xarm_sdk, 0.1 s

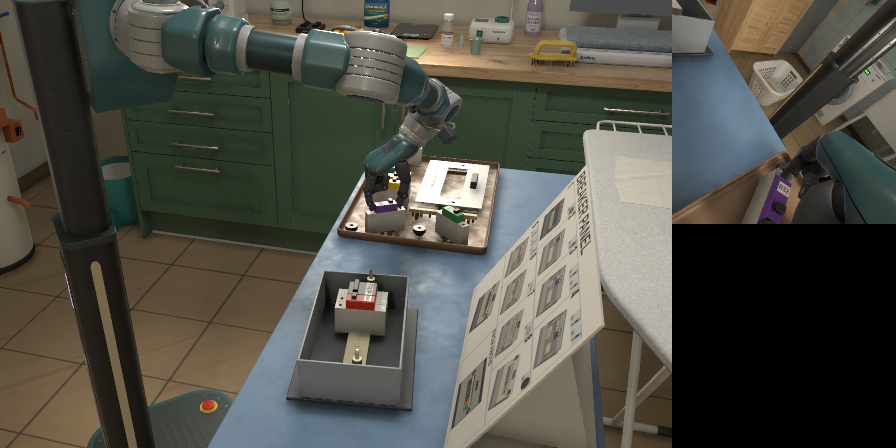R 451 -230 69, 0 1 -100, -97 23 0, 25, tips 15 18 124, 15 73 125, 7 44 68, -9 40 60, -21 39 55. Base. Camera -200 -1265 695, 41 78 -48, 88 -47 -1
arm.set_servo_cartesian([451.2, -229.8, 69.3, 179.8, 0.4, -103.2])
arm.set_gripper_position(222)
arm.move_thumb(14.6, 18.3, 124.3)
arm.move_index(14.9, 72.7, 125.4)
arm.move_middle(6.5, 43.9, 68.0)
arm.move_ring(-9.4, 40.0, 60.3)
arm.move_little(-20.9, 39.2, 54.6)
base.move(0.0, 0.0, 0.0)

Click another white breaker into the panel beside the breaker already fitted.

arm.set_servo_cartesian([451.5, -229.8, 81.6, 179.8, 0.4, -103.2])
arm.set_gripper_position(92)
arm.move_thumb(15.8, 35.7, 121.2)
arm.move_index(16.9, 55.9, 122.1)
arm.move_middle(6.5, 43.9, 65.9)
arm.move_ring(-9.4, 41.0, 57.3)
arm.move_little(-20.6, 39.5, 53.1)
base.move(0.1, 0.0, 0.0)
